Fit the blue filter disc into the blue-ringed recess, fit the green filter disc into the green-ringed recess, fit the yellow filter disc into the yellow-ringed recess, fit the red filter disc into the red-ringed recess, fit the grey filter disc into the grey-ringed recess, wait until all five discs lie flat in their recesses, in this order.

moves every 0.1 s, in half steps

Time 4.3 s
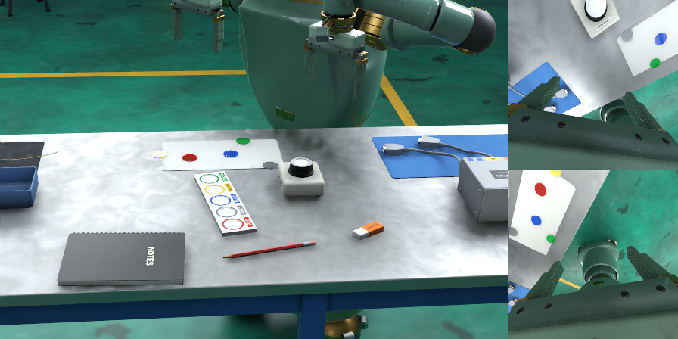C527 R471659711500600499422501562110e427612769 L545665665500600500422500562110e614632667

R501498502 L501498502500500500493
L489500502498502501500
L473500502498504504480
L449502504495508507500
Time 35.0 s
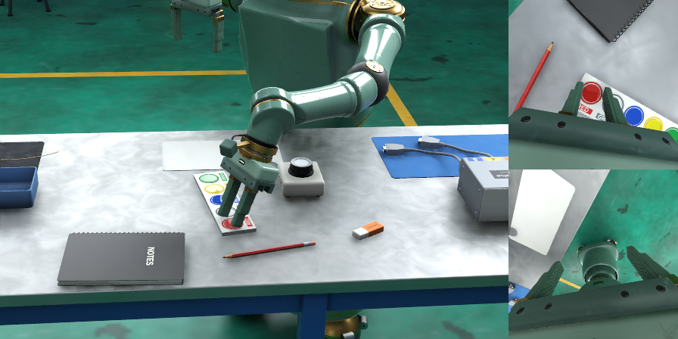C527 R471659711500600499422501562110e427612769 L494703591467591477443500582034e561658657

hold
hold
L502490503500500500504
L502480511
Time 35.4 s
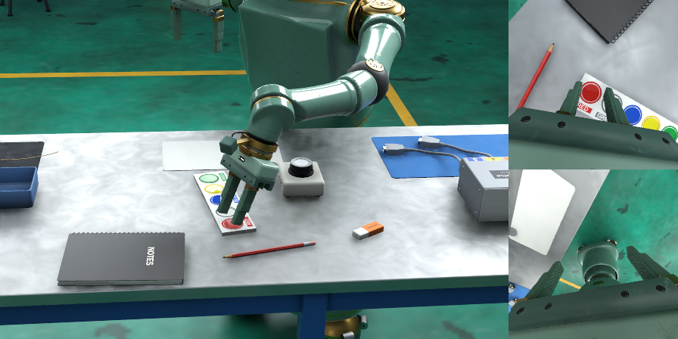C527 R470659711500600499422501562110e427612769 L494701591467591477443500582038e561658657

L499470531500502500500
L497468550500504500500
L497472574500506500500e558494492
L497478594500506500500
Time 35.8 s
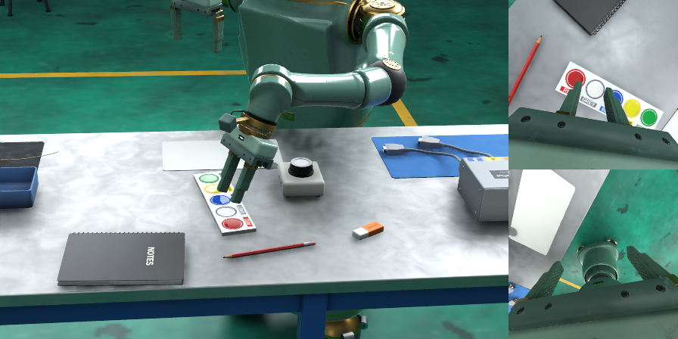C527 R470659711501600499422501562110e427612769 L493695604466591477446501584038e569657656

L501484606501506502500
L505488608503506501500
L511494607502506499500
L513498606502506499500
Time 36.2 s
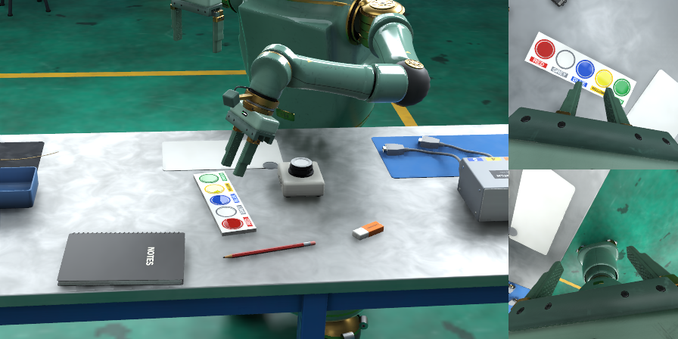C527 R471659711501600499422501562110e427612769 L494693623465591478448501586038e581657655

L519502605502508499500
L525506603502508499500
L535512600502506499500
L542518591502506499500
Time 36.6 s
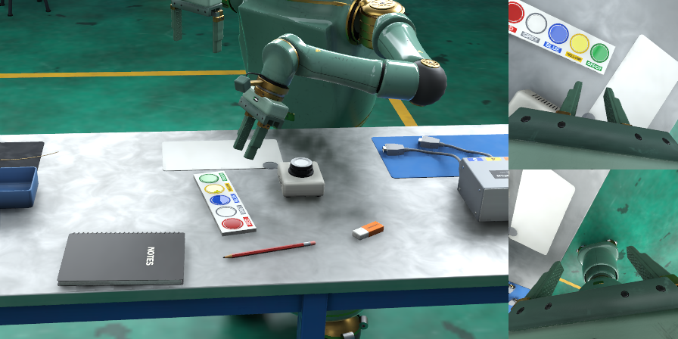C527 R471659711501600499422501562110e427612769 L500695647464591479453501588038e590657656

L549526569502506499500
L551532544504506500500
L543530519
L533524501502502499500
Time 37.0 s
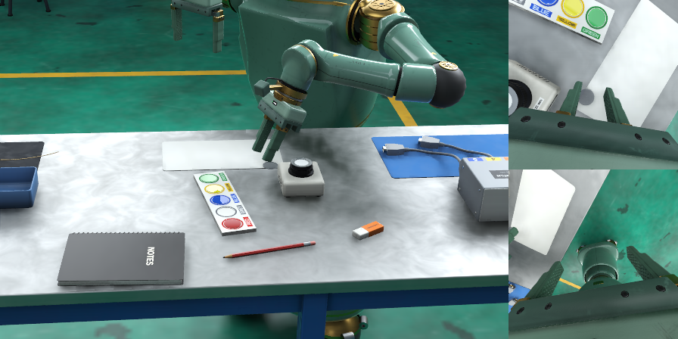C527 R471659711500600499422501562110e427612769 L510701655463591482455500590038e600659659

L520516495
L511508496
L505502497
hold
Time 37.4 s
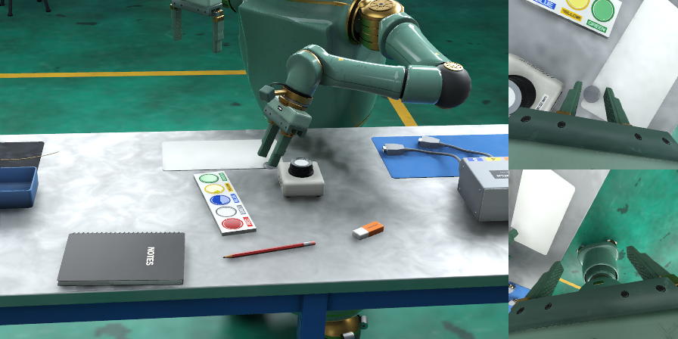C527 R471659711500600499422501562110e427612769 L512703654463591482456500590038e603659660

hold
hold
L502506503
L503512505
L503512505
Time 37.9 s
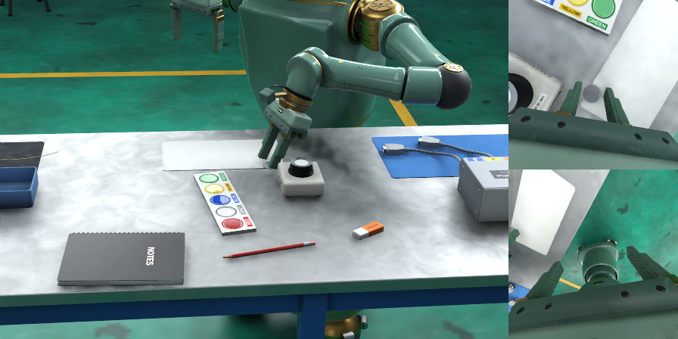C527 R471659711500600499422501562110e427612769 L512704654463591482456500590038e604660660

L502510503
L501508502
hold
hold
L500504500500502500497
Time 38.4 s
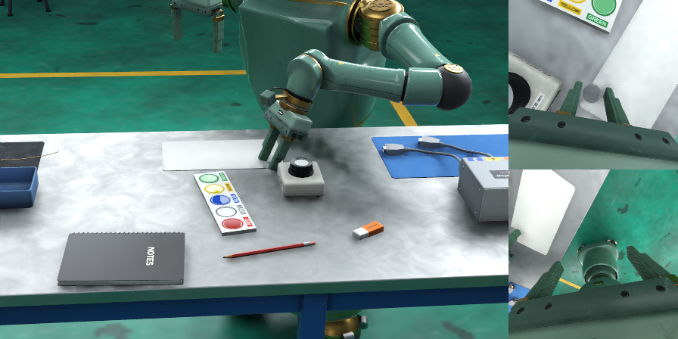C527 R471659711500600499422501562110e427612769 L512705654463591482456500590038e604660660

hold
hold
L502504499499500498497
hold
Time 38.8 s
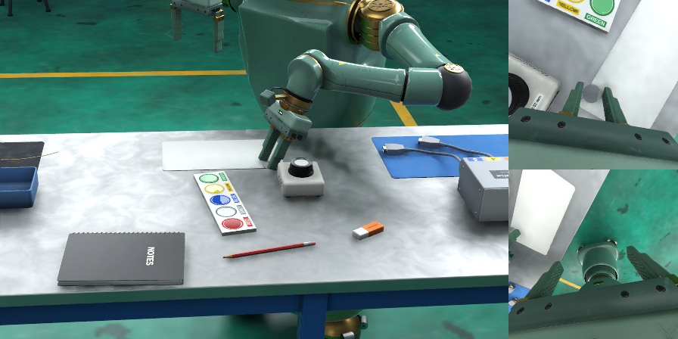C527 R470659711500600499422501562110e427612769 L512705655463591482456500590033e604660660

L502504499499500498497
hold
L502504499500500500497
hold
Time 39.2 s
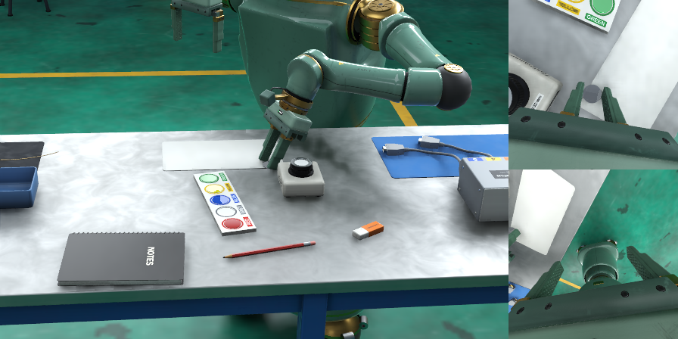C527 R471659711500600499422501562110e427612769 L512705655463591482456500590031e604660660

hold
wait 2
L497494502
L489484504
L475468501
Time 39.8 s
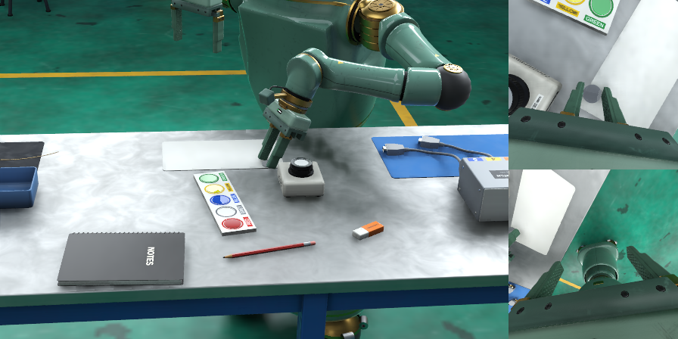C527 R471659711500600499422501562110e427612769 L511704655463591483456499590031e603660660

L464456491
L451454464
L444460435
L448470415
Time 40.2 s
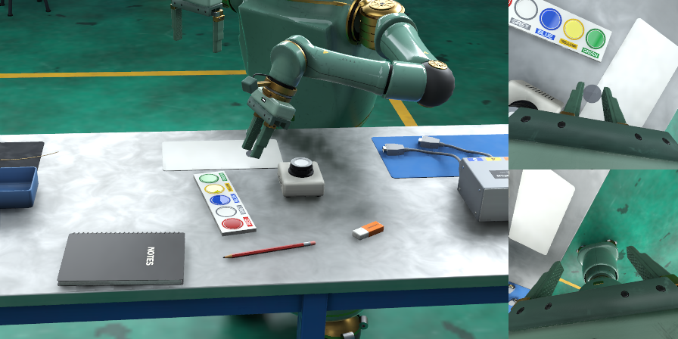C527 R471659711500600499422501562110e427612769 L502695647463591483457500590031e593657657

L458482404
L466492397
L470498397
L476506396
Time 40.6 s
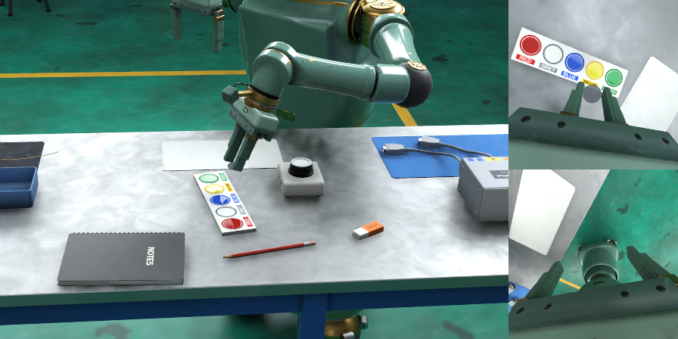C527 R471659711500600499422501562110e427612769 L494693626463592483457499590031e581657655

L484512396
L491518406
L494524422496498500500
L498526448
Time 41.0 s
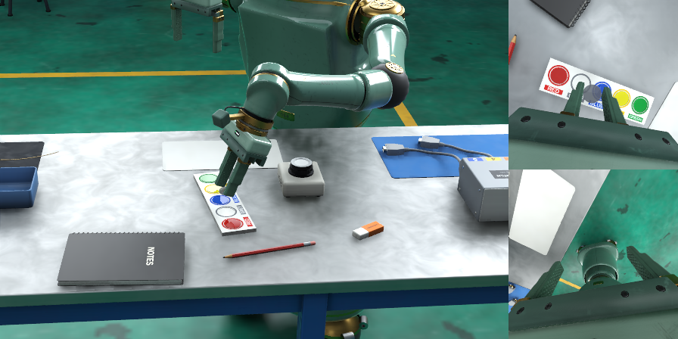C527 R471659711500600499422501562110e427612769 L491697607463592483457499590031e570659656

L501526467
L502518483
L501512495
L502506499
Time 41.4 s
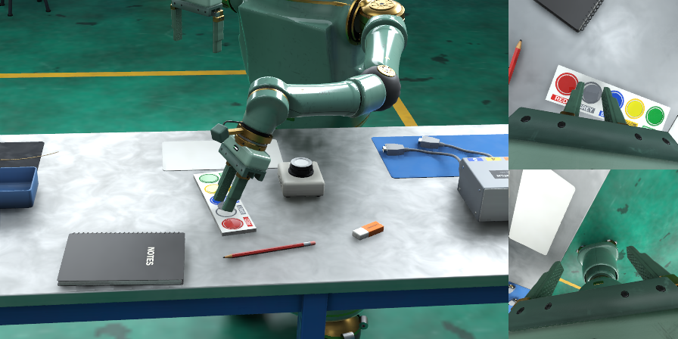C527 R471659711500600499422501562110e427612769 L491701602463591482456500590031e567661656

hold
hold
hold
L501504502
L503510501
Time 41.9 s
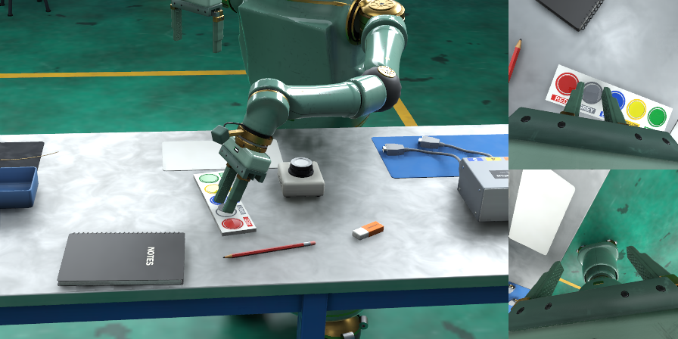C527 R471659711500600499422501562110e427612769 L491702602463591482456500590031e567661656

L502508499
L500504500500500500503
hold
hold
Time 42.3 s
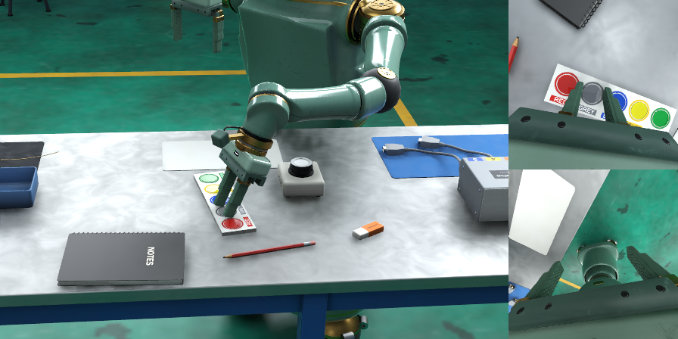C527 R470659711500600499422501562110e427612769 L491703602463591482456500590034e567662656

L499498503
L499498505
L499498505
L500498504e503492498
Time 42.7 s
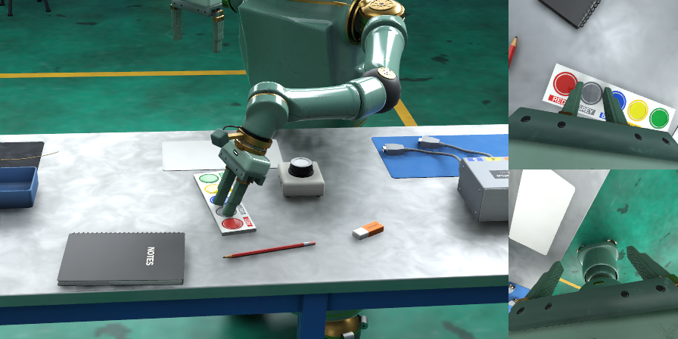C527 R471659711500600499422501562110e427612769 L491703603463591482456500590034e567662656

L501492502
L502486499
L502490499
hold
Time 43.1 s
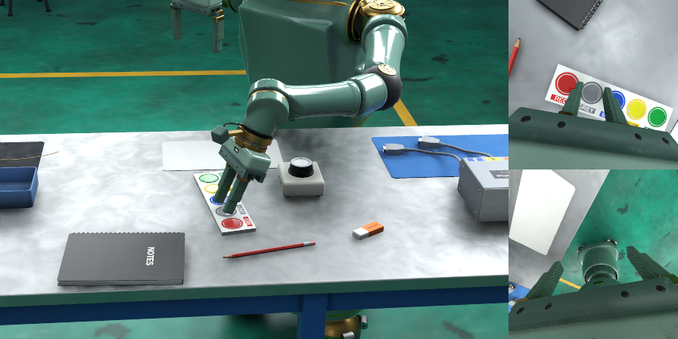C527 R471659711500600499422501562110e427612769 L491702602463591482456500590034e568660656

L501498502
hold
L501496502500500500504
L501486502
L501474502500500500540
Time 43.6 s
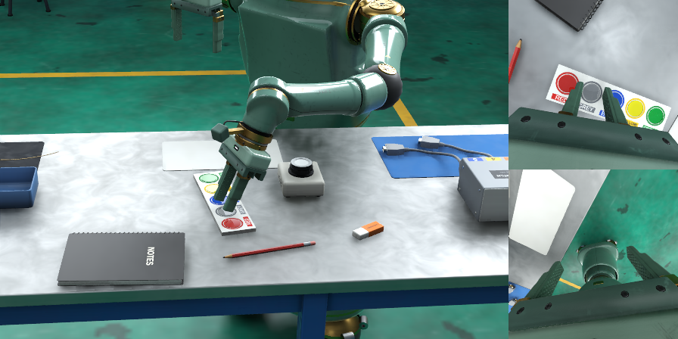C527 R471659711500600499422501562110e427612769 L491700603463591482456500590034e568660656

L504456507500500500540
L509442516500500500540
L519436528500500500540
L528436539501500502536
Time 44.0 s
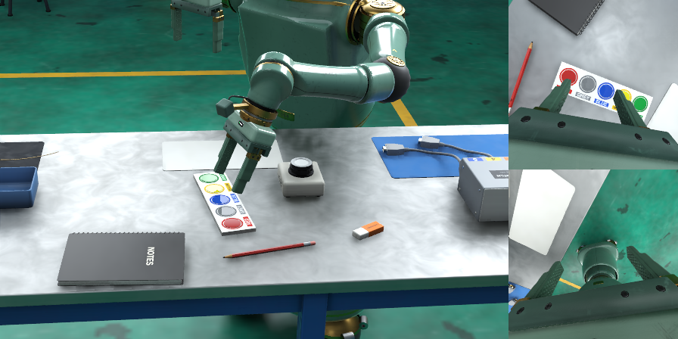C527 R470659711500600499422501562110e427612769 L494688607463591482456501590074e571655655

L530450543
L528466539
L521482532
L515488521
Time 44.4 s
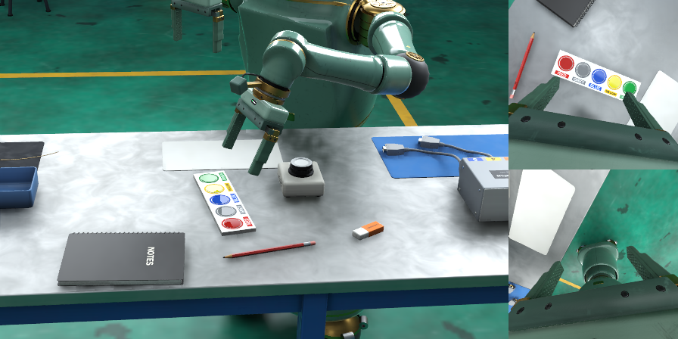C527 R471659711500600499422501562110e427612769 L499682614463591481456500590110e580653655

L507494512
hold
hold
hold
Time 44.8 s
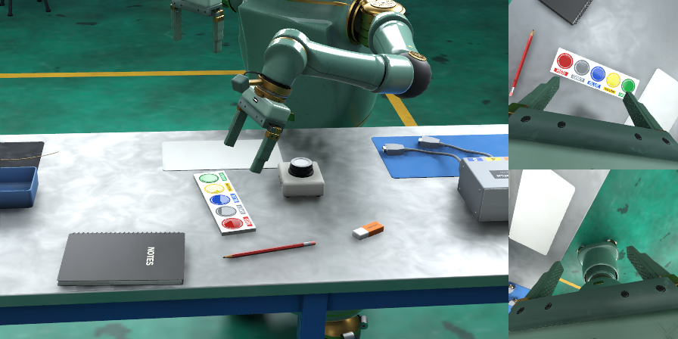C527 R471659711500600499422501562110e427612769 L499682615463591482456500590110e581652655

hold
hold
hold
hold
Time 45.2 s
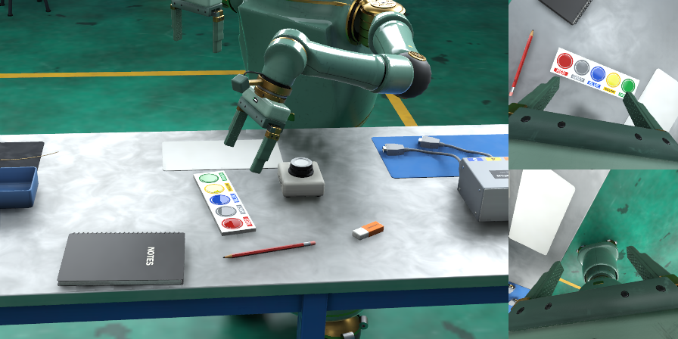C527 R471659711500600499422501562110e427612769 L499682615463591482456500590110e581652655

hold
hold
hold
hold
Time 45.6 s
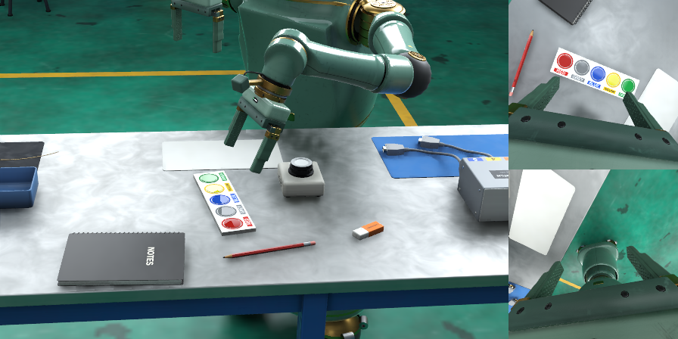C527 R471659711500600499422501562110e427612769 L499682615463591482456500590110e581652655

hold
hold
hold
hold
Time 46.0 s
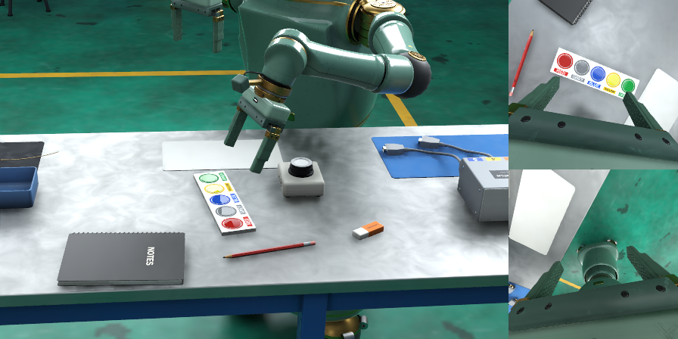C527 R471659711500600499422501562110e427612769 L499682615463591482456500590110e581652655

done
